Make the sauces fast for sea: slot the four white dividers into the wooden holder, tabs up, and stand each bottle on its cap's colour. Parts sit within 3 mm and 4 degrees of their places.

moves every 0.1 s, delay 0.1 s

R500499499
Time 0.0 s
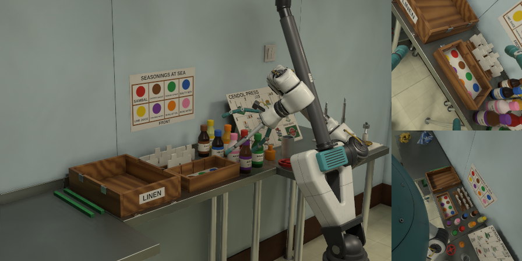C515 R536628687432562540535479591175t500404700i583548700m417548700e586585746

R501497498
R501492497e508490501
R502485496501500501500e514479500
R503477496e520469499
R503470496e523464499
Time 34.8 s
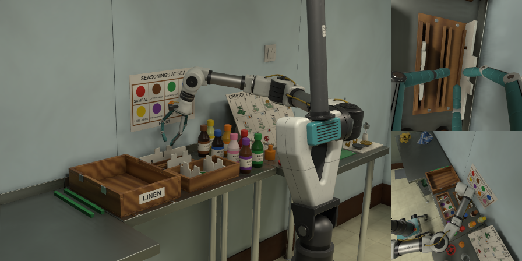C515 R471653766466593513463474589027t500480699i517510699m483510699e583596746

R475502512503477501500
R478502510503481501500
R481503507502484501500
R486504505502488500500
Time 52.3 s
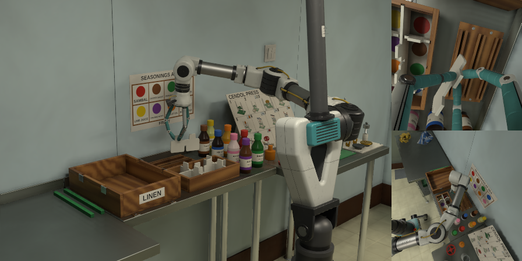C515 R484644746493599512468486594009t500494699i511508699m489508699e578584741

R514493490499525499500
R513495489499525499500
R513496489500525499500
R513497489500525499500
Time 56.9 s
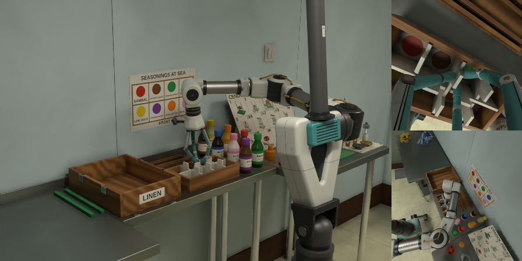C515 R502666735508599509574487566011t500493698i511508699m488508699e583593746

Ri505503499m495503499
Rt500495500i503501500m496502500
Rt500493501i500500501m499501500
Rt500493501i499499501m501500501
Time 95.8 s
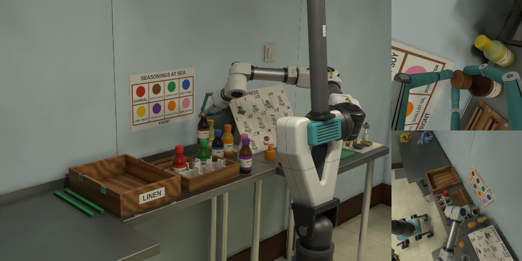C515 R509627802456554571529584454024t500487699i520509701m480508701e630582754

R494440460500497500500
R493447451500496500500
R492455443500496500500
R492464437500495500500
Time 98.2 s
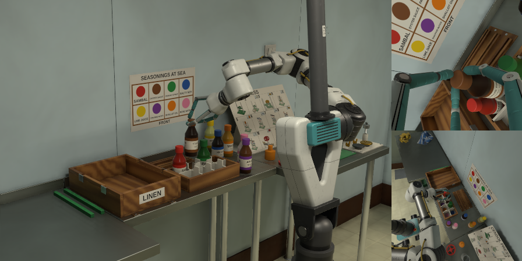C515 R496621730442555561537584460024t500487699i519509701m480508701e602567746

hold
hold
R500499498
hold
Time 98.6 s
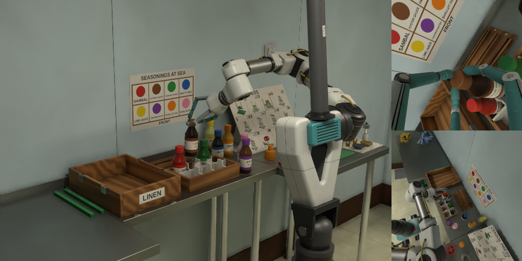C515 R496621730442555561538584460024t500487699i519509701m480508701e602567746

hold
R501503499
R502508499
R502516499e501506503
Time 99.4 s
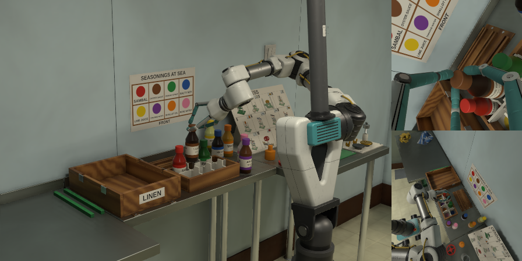C515 R497631730442555561538584460024t500487699i519509701m480508701e600572747

R500533499
R500528499
R500523498e495513502
R501518498e497508501
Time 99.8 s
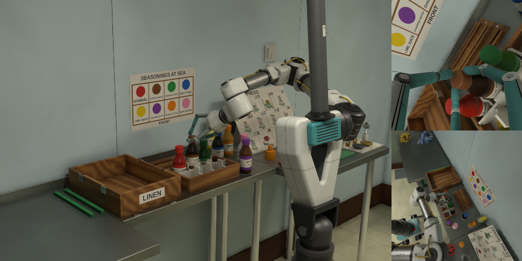C515 R497640730442555561537584460024t500487699i519509701m480508701e598577748

R500513498
R500507498
hold
hold
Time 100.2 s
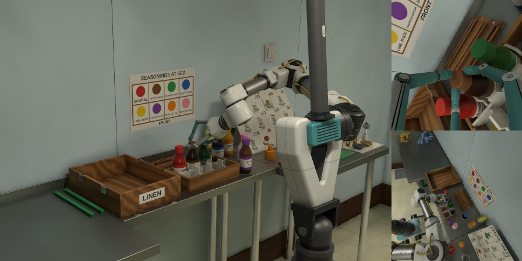C515 R497645730442555561537584460024t500487699i519509701m480508701e596579748

hold
hold
Rt500488500i513507500m487507500
Ri512507500m488507500
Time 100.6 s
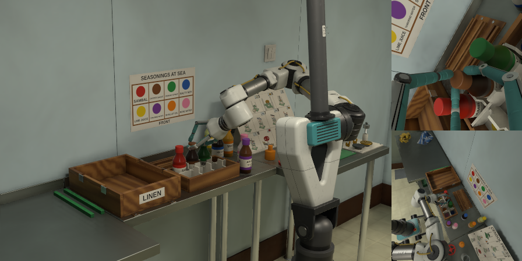C515 R497645730442555561538584460025t500487699i520509701m480509701e596579748

Rt500488500i512507500m488507500
Rt500487500i509505499m491506499
R500500499i502503499m498503499
Ri499501499m501501499
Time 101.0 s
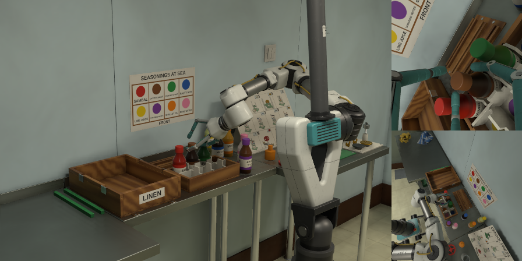C515 R497645730442555561537584460061t500466700i534518700m466518700e596579748

Rm503500500
hold
Ri499500500
Rm501500500
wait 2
R500493498t500502500i497499500m504498499
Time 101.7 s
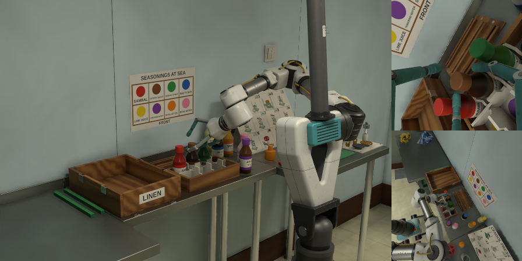C515 R497645730442555561538584460059t500464699i531518699m469518700e596579748

R500487499t500510498i487493497m514492497
R501479501t500503499i496498499m504498499
R503475505t500499500i502501500m498501500
R508475514500500499500
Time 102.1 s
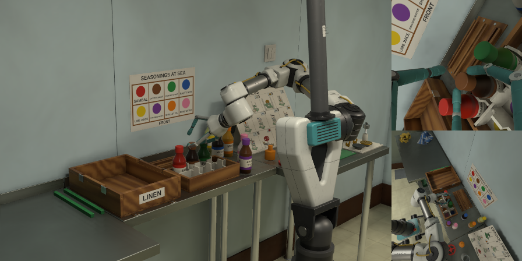C515 R497640731442555561538584460047t500469699i525515698m474515699e598577748

R513478525500499499500t500498501m496502501
R520483538e554498512
R525487549500498500500e566503513
R529490557500498500500e575509512
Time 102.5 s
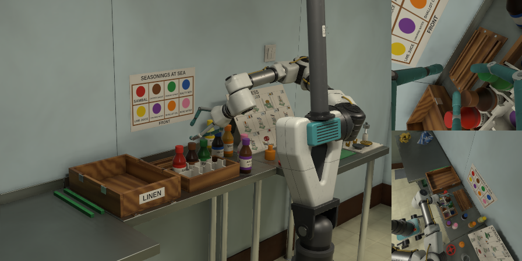C515 R504634743442555560539583461054t500467699i529517699m471517700e613575751

R532493562500497499500e579515509
R533495564e580520504
R533497565499497499500e574520501
R531498562e567521497
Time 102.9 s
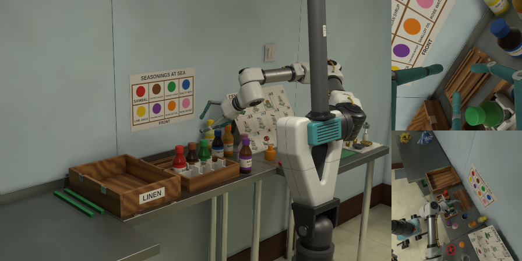C515 R514633763441557558541582461054t500467699i529517699m471517700e637580752

R529500557500498500500e558519494
R525502549500498500500e547517494
R520504540
R515505529
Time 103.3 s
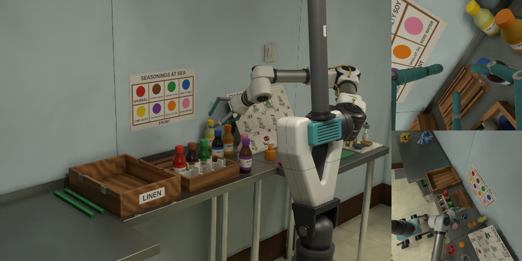C515 R522634778440557556542582461054t500467699i529517699m471517700e653585750

R510507519
R505506510
R502503504
hold
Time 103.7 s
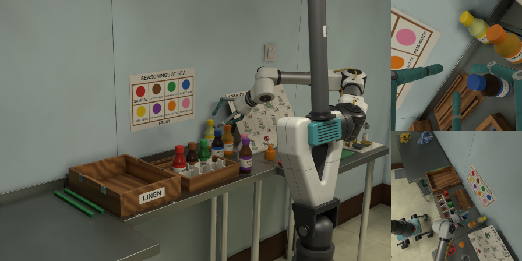C515 R524636783440557556542582462054t500467699i529517699m471517700e656587750

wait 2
R500502499500499500500
R500506499
R500513499
R499517499
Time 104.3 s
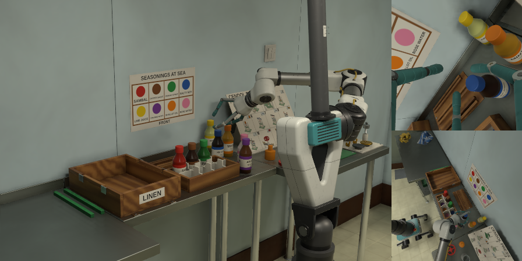C515 R525637783439557556542582462054t500467699i529517699m471517700e657588750

R499520498
R500519498
R500516498
R500512498
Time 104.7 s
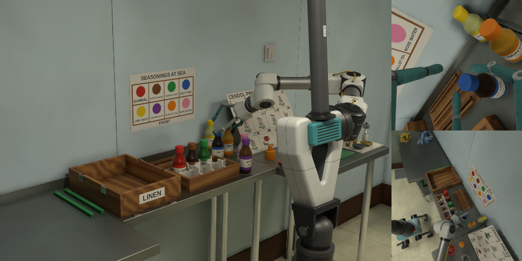C515 R524644783439557556542582462054t500467699i529517699m471517700e656591750

R500507498
hold
hold
hold
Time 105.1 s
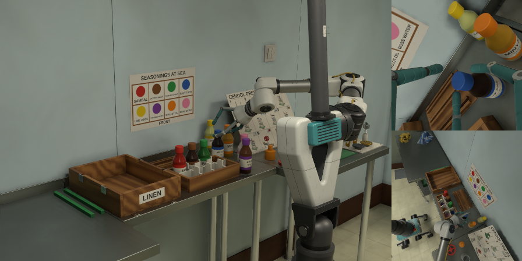C515 R524646783439557556542582462054t500467699i529517699m471517700e656591750

Rt500513500i489494501m510494500
Rt500511501i488493500m513493499
Rt500511501i487493500m514492499
Rt500510500i486492498m514492498
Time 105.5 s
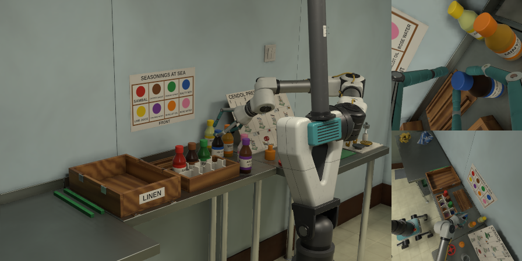C515 R524647783439557555542582462033t500478700i520511700m479511700e656592750

Ri485492497m515493497
Ri485494496
Ri486496497m514497497
Ri486498497
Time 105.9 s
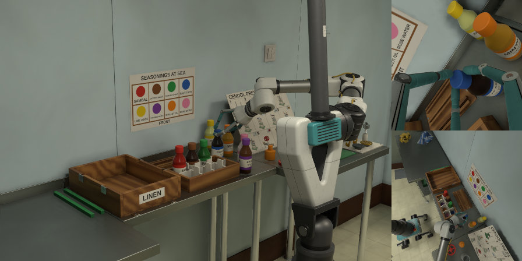C515 R524647783439557555542582462025t500486700i520508701m480509701e656592750

hold
Ri486497496m514496496
hold
hold
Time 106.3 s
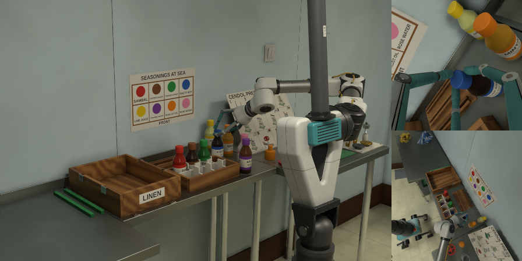C515 R524647783439557555542582462025t500486700i520509701m480509701e656592750

hold
hold
hold
R500497498
Re501498499
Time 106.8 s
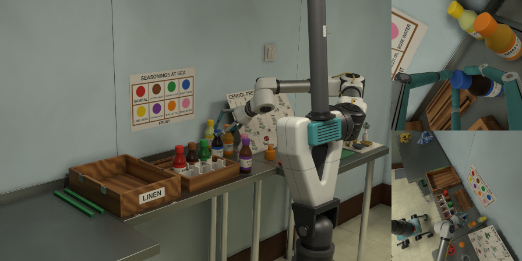C515 R524647783439557555542582462025t500486700i520509701m480509701e656592750

hold
hold
hold
hold
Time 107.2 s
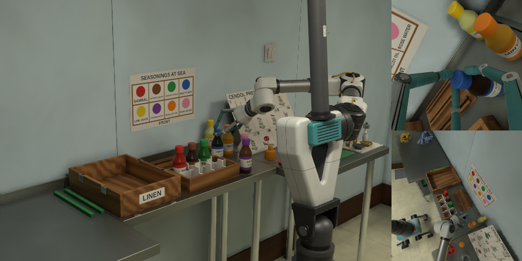C515 R524646783439557556542582462025t500486700i520509701m480509701e656591750

R500493498
R500486498
R500476497
R500469495
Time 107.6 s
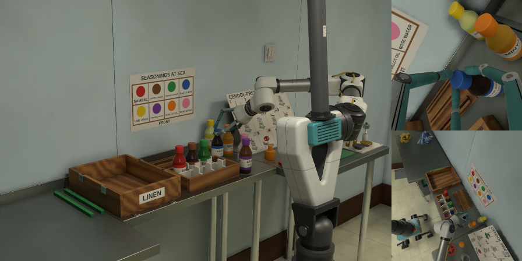C515 R524643783439557556542582462025t500486700i520509701m480509701e656590750

R499463488500499500500e503487497
R498460480500498500500
R496459467500497500500
R495461457500496500500
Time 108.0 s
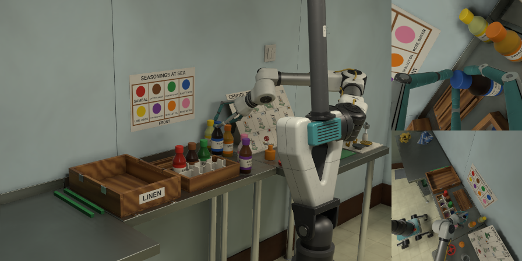C515 R524634779439557555542582462025t500486700i520509701m480509701e656585749

R494463450500495500500
R494466447500495500500
R495472450500495499500e491483498
R496478454500496500500e491482497
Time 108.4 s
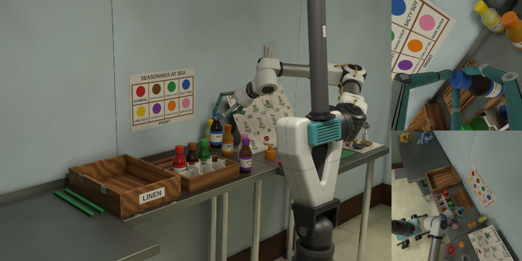C515 R522623765436557552544582464025t500486700i520509701m480509701e653580749

R496487462500497500500e492486498
R497495470500498500500
R498504480500498500500
R499508489
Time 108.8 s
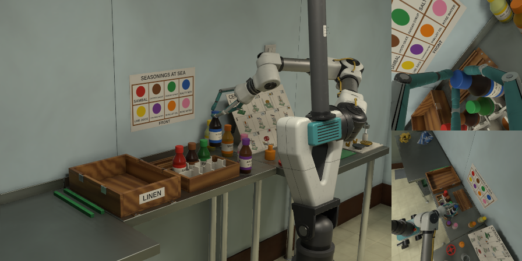C515 R520619753434557550546582466025t500486700i519509701m480509701e650576749

R500507494
hold
hold
R500499498
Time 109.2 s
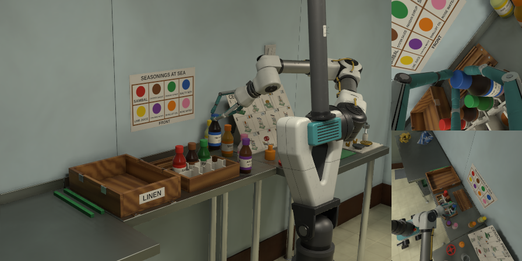C515 R520621751434557549546582466025t500486700i520509701m480509701e650576749

hold
hold
hold
R501503498
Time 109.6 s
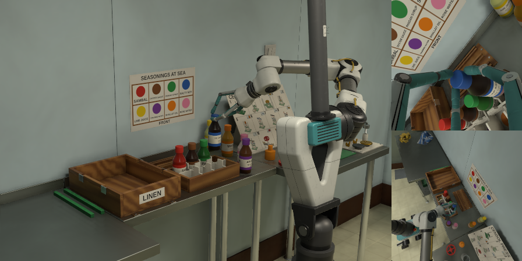C515 R520622751434557549546582466025t500486700i520509701m480509701e650576749

R502508498
R502516498
R501522498
R500529498
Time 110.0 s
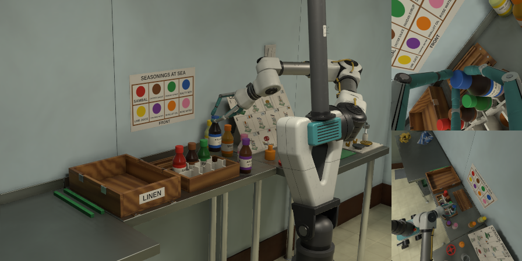C515 R520626751434557549546582466025t500486700i520509701m480509701e650578750

R500534498e500515504
R500534498e499514504
R501533498e500513504
R500527497
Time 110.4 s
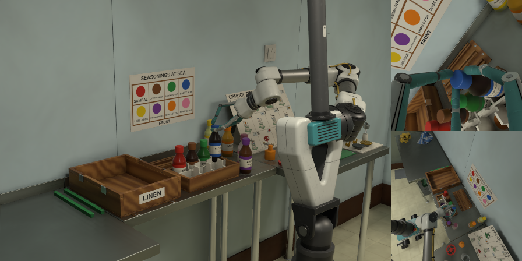C515 R520637751434557549546582466025t500486700i520509701m480509701e649582751

R501524498
R500517498
R500513498
R500507498
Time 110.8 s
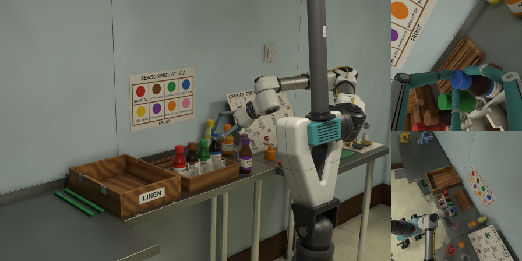C515 R520643751434557549546582466025t500486700i520509701m480509701e648586752

hold
hold
hold
hold
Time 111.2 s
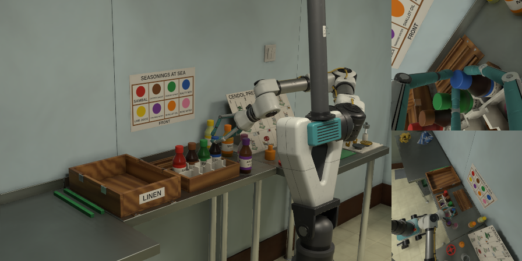C515 R520645751434557549546582466025t500486700i520509701m480509701e647586752

hold
Rt500489500i513507500m489506500
Ri512507500m487507500
Rt500489500i512507500m487507500
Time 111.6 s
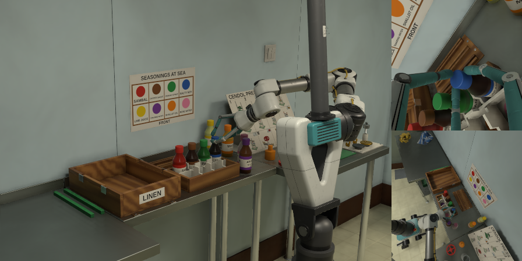C515 R520645751434557549546582466042t500478700i527514701m473513701e647586752

Rt500487500i509505500m492505500
Ri502502499m499502499
Ri499501499m502501499
Ri497500499
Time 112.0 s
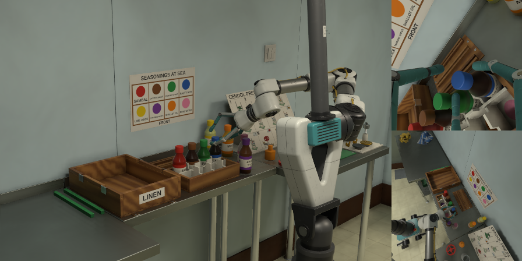C515 R520645751434557549546582466060t500465700i534518701m467518700e647586752

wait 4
R500500499
hold
hold
hold
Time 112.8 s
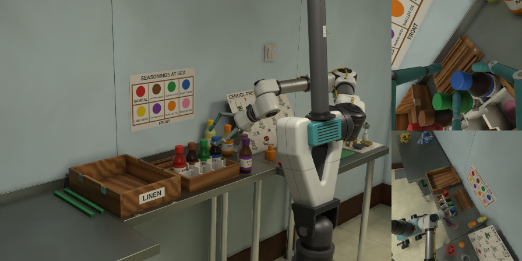C515 R521645751434557549546582466059t500465700i532518700m469518700e648586752

hold
R500494498t500503499i496498499m503498499
R500488498t500509498i489494498m511494498
R501480498t500503499i496498499m504498499
R503475499500499500500t500498501i502501501m499501501
R509474499500497500500i505503501m495503501
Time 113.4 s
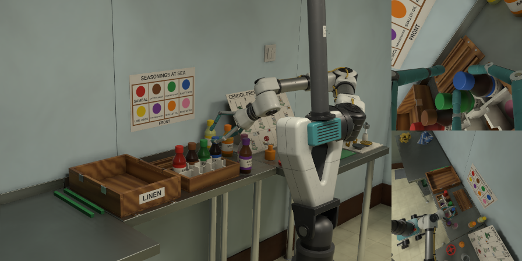C515 R521642751434557549546582466045t500470698i525514698m475514698e649585751

R517476500500496499500e534498490
R527481500500493499500e550505485
R536485500500491499500e562511479
R544491501499489499500
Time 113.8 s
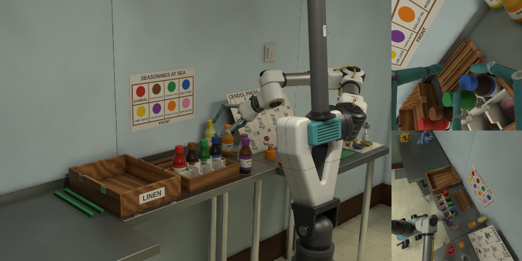C515 R526635751432558545548582468054t500466700i529516699m471517699e661585747

R548493502499488499500
R548496502499487499500
R544498501500488499500
R537501500500490499500
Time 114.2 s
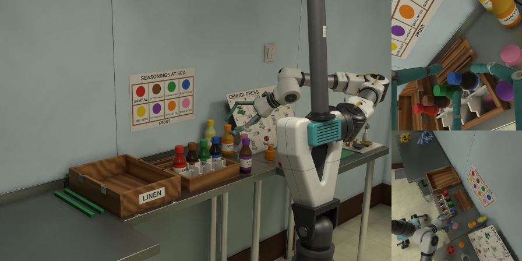C515 R541633751428559536553581474054t500466700i529517699m471517699e683595737

R530504500500492499500
R521506499500494499500
R514507499500496499500
R507506499
